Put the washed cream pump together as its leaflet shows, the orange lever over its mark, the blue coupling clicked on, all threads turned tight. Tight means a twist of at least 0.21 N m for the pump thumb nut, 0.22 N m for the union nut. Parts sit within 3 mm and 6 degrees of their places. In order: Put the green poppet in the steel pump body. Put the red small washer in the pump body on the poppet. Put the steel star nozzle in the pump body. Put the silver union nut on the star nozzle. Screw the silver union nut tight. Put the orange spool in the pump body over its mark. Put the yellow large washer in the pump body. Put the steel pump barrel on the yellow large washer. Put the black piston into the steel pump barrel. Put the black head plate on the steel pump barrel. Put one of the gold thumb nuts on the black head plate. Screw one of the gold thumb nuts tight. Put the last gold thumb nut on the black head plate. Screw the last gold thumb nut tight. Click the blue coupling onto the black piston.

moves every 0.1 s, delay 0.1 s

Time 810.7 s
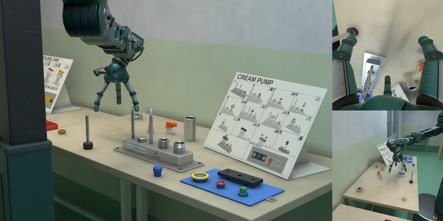C512 R453597728500600500586500551148t500416653i573542653m427542653e459532672

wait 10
R502501500500502500500t500506500i495497500m505497500
R504502500500504500500t500512500i490494500m510494500
R508503500500507500500t500511500i490494500m510494500
R512504499500509501500t500508500i491495500m509495500
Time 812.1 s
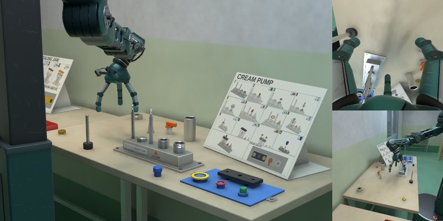C512 R454598728500600500588500548133t500425653i565537653m435537653e460533672

R518505498500513501500t500506500i491495500m509495500
R523506496500517500500t500505500i491495500m509495500
R527506494500518500500t500506500i491495500m509495500
R530506491500519500500t500507500i491495500m509495500
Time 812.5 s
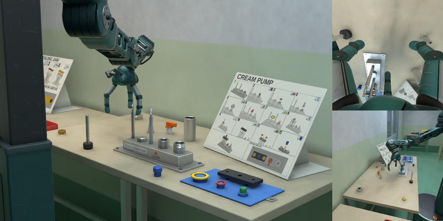C512 R462600727500600500596500529111t500433653i554531653m446531653e464540668

R531505489500519499500t500508500i490494500m510494500
R531505486500519499500t500508500i490494500m510494500
R532504483500519500500t500508500i490494498m510494498
R532504481500519500500t500508499i490494492m510494492
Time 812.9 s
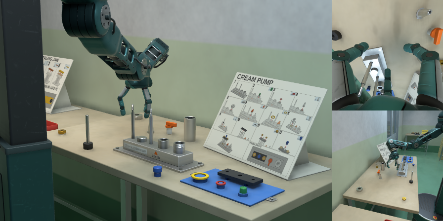C512 R475602722500600500600500501086t500443653i542524653m458524653e471551661

R532504479500519500500t500508500i490494488m510494488
R532504477500519499500t500510498i490494487m510494487
R531503475500518499500t500512492i491495491m509495491
R530503473500518500500t500512489i497498496m503498496
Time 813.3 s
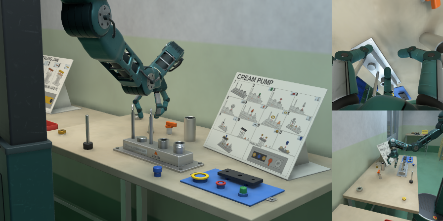C512 R489604713500600500596500474057t500455651i528516639m472516639e477561652

R529503471500519500500t500512487i498499499m502499499
R529503469499519500500t500511491i498499499m502499499
R528503468499519500500t500507499i492496496m508496496
R527503467500519500500t500494505i498499500m502499500
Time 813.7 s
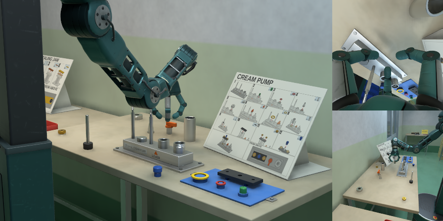C512 R501605700500600500586500448041t500471637i525514636m475514636e481569641

R526503466500519500500t500497500
R525503465500519500500t500501496
R524503464500519499500t500505496
R522503464500519499500
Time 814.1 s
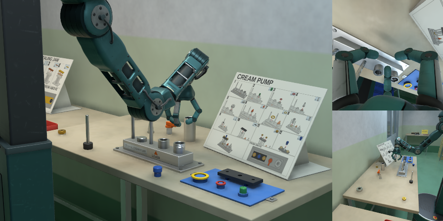C512 R512606686500600501568501427039t500470637i523513637m477513637e484576630

R521503464500519500500
R521503464500519500500t500501500
R520503463500519500500
R519503464500518500500
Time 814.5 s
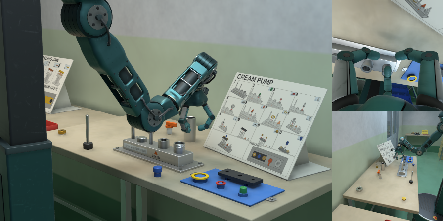C512 R521607670500600501545501411037t500472637i523513637m477513637e484581619

R519503464499519500500
R518503464499519500500
R517503464500519500500
R516504464500519500500
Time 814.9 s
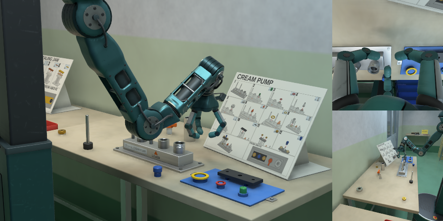C512 R529609655500600501518501402037t500472637i523513637m477513637e483585611

R516504464499519500500
R515503465499518500500
R515503465499518500500
R514504465499519500500
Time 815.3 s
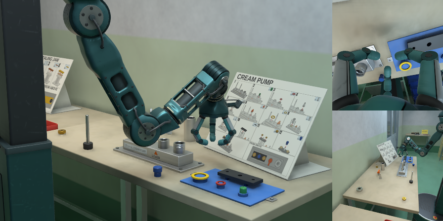C512 R536610640500600501491501400037t500472637i523513637m477513637e482587603

R514503465500519500500
R513503464500519500500
R512504464499519500500
R512504464499519500500
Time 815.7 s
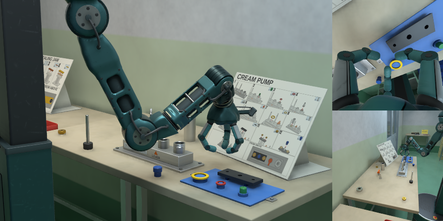C512 R542611625500600501464501407037t500472637i523513637m477513637e480588597

R511503464499519500500
R510503464499519500500
R509503464499519500500
R509503464500518500500
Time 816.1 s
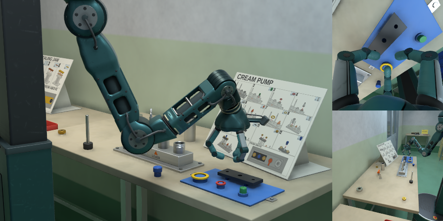C512 R546613609499600500439500421037t500472637i523513637m477513637e479589592

R508503464500518500500
R507503466499517499500
R505503470499515499500
R504502475499513500500
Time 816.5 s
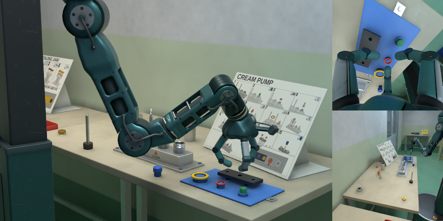C512 R550614595500600501421500439037t500472637i523513637m477513637e479589588

R503501481499510500500
R502500486499507500500
R501501490500505500500
R501501492500504500500
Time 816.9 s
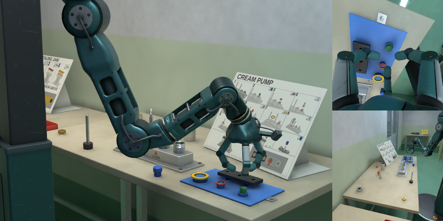C512 R551615587500600500413500450037t500472637i523513637m477513637e478589586

hold
R500500498
hold
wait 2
R501505501
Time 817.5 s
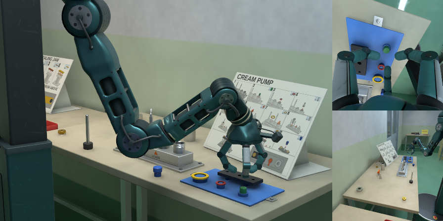C512 R551615585500600500412500452037t500472637i523513637m477513637e478589585

R502510502
R501513502
R500514501500500499500
R500518500
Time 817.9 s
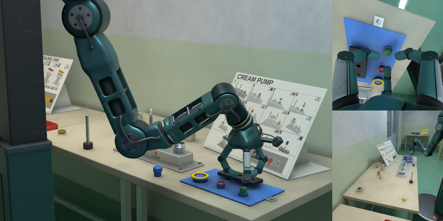C512 R551619586500600500412500452037t500472637i523513637m477513637e477590586

R500521500
R500516500
R500509500
R500504500
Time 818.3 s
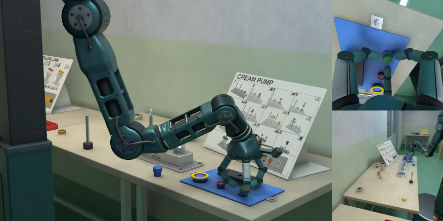C512 R551626586500600500412500452037t500472637i523513637m477513637e474591586

hold
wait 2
Rt500505500i495497500m505497500
hold
Rt500505500i495497500m505497500
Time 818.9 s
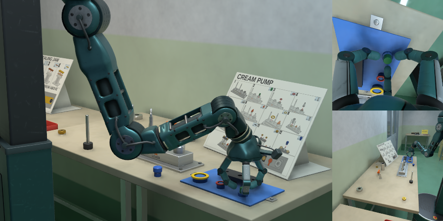C512 R551627586500600500412500452035t500474637i522513637m478513637e474591586

Rt500504500i495497500m505497500
Ri495497500m505497500
Rt500503500i495497500m505497500
Rt500504500i495497500m505497500
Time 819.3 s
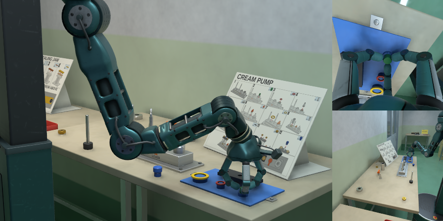C512 R551627586500600500412500452021t500480637i516509637m484509637e474591586

Rt500505500i498499500m502499500
Rt500500499i499499499m501499499
Rt500501498i496498497m504498497
Rt500502497i494496495m506497495
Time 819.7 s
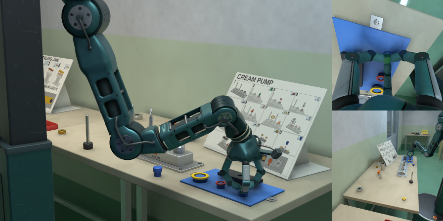C512 R551627586501600500412501452016t500482637i514508638m486508638e474591586

R500500500i494497496m506497496
R500498500
R500494500
R499490502
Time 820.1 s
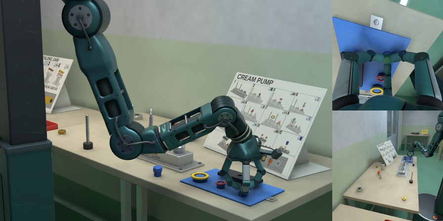C512 R551627586500600500412500452015t500482636i513507636m487507636e474591586

R497488505500499500500
R493486512500496500500t500502499
R488484520500494501500
R483482529500491501500
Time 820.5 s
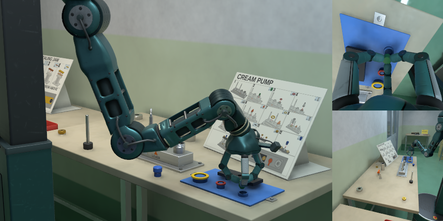C512 R550622588501600500413501450015t500482636i513507636m487507636e474591587

R479481536500489500500
R476482541500488500500
R475486543500487501500
R474489544500487501500
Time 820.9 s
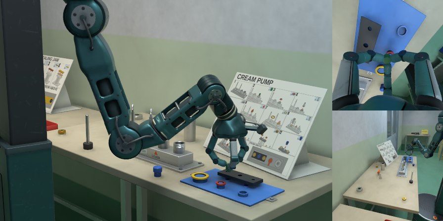C512 R542614603501600500422501438015t500482636i513507636m487507636e472592591

R473491545501487501500
R473492545501486500500
R473493545500486500500
R473492545500486501500
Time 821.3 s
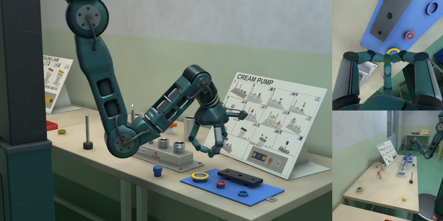C512 R530610621501600500435500424015t500482636i513507636m487507636e468592595

R473490544501486501500
R475489542501486501500
R477489539501487501500
R480491535501488500500
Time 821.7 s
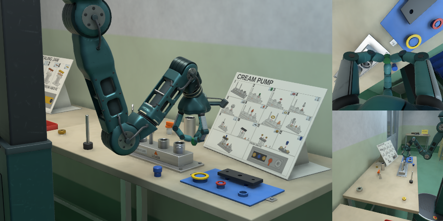C512 R519606640501600499452500412015t500482636i513507636m487507636e467592601

R483493529501490500500
R487497523500492501500
R491502517500494501500
R494506511501495500500
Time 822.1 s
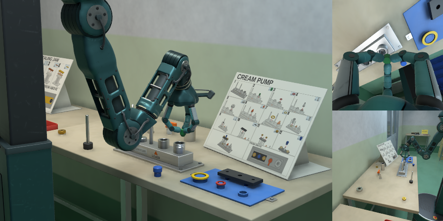C512 R512603653500600499466500406015t500482636i513507636m487507636e468591606

R497507505501497500500
R499505502
R500502500500499500500
hold
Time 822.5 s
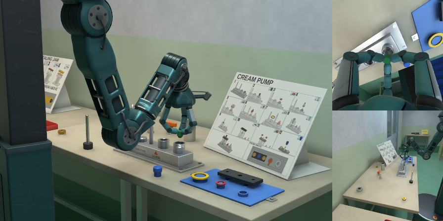C512 R510605656500600500471500404015t500482636i513507636m487507636e467591607

hold
hold
R500500500
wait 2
R500503499
R499506498
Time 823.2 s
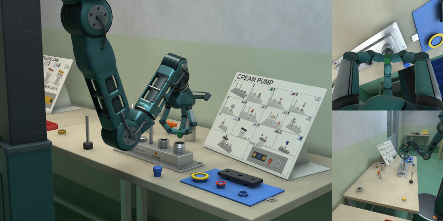C512 R510606656500600500472500404015t500482636i513507636m487507636e467591607

R499510498
R499512499
R500514500
R500513500
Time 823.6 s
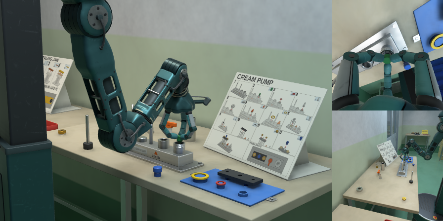C512 R510610655500600500471500404015t500482636i513507636m487507636e465592605

R500511500
R500507500
hold
hold
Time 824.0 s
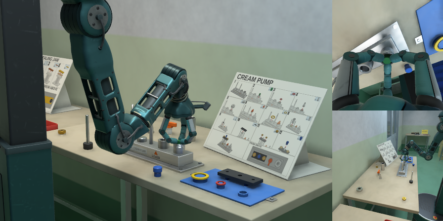C512 R510613655501600500472500404015t500482636i513507636m487507636e463593603

hold
R501502500t500501500i497498499m502499499
R501501500t500500501i499500500m501500500
R501500500t500499500i501500500m499500500
R500499500t500498500i502501500m499501500
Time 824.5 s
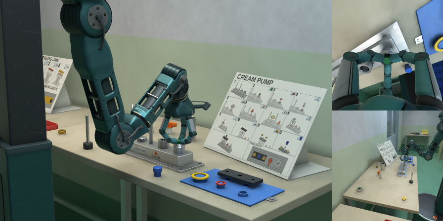C512 R510613655501600500472500404015t500482636i513507636m487508636e463593603

R500496500t500497500i502501500m498501500
R500493500t500497500i503502500m497501500
R500494500t500495500i506504500m493504500
R500497500t500497500
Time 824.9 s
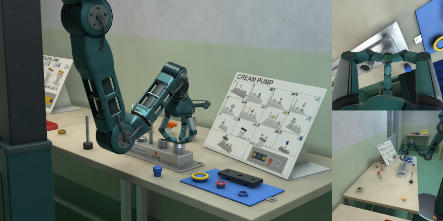C512 R510612655500600500472500404021t500479636i515509636m485509636e464593604

hold
Ri502501500
hold
hold
hold
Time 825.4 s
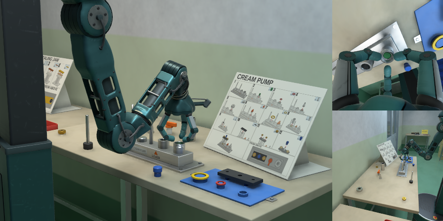C512 R510611655500600500472500404032t500476636i521512636m479512636e464592604

R500497500t500496500i504502500m497502500
R501494500
R503493498500499500500
R507494496500497500500
R514495492500495500500
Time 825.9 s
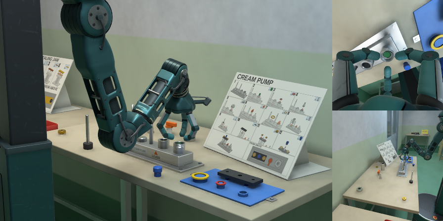C512 R510609655500600500472500404039t500472636i524514636m476514636e465592605

R520496488500492500500
R523498485500491501500
R524499485500491500500
R520501487500492500500
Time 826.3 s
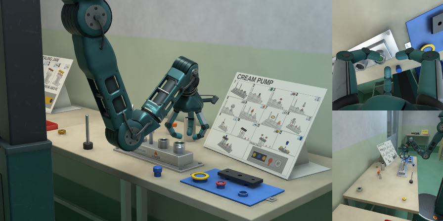C512 R518608650500600500482500402040t500472636i525514636m476514636e471591605

R515501490500494500500
R510500494500496500500
R506499496500498500500
R503500498500499500500
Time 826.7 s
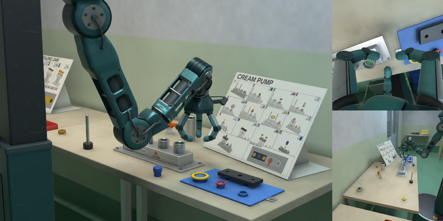C512 R524608646500600500491500400040t500472636i525514636m476514636e476589604

hold
hold
hold
B496500496
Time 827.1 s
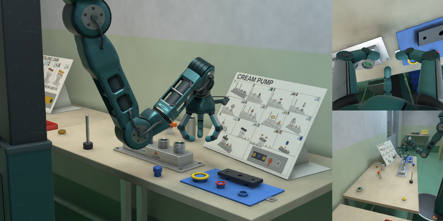C512 R525608645500600500492500400040t500472636i525514636m476514636e476589604

B484500484
B468501467
B455502454
B451502451
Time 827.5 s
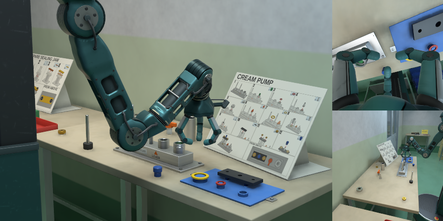C512 R523609636499600500486500401040t500472636i525514636m476514636e472589599

R497497497 B455502456
B467501468
R504503504 B484500485
hold
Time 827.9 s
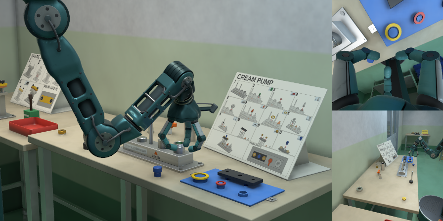C512 R511607615501600501474501403040t500472636i525514636m476514636e457589585

hold
hold
hold
R497498499
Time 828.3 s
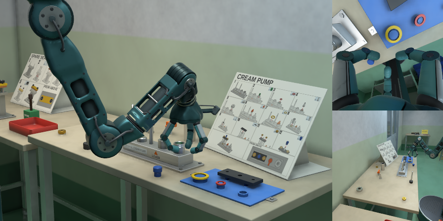C512 R513608617500600500475500403040t500472636i525514636m476514636e457589584

hold
hold
hold
hold
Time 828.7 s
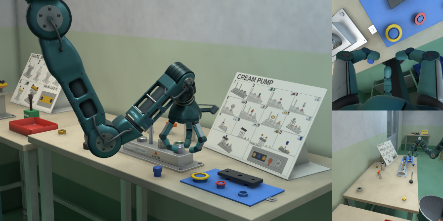C512 R512608617500600500475500403040t500472636i525514636m476514636e457589585

hold
R503500497500499500500
R508502495500497500500
R517505490500495500500
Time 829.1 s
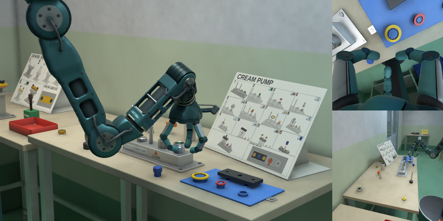C512 R513608616500600500475500403040t500472636i525514636m476514636e457589584

R524509485500492500500
R532511479500490500500
R536512477500488500500
R535511478500488499500
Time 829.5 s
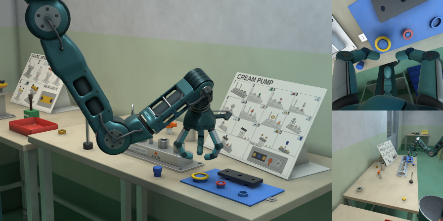C512 R524612609499600500488500401040t500472636i525514636m476514636e464586582

R530509480500489499500
R524508484500491499500
R518507488500493500500
R511507493500496500500
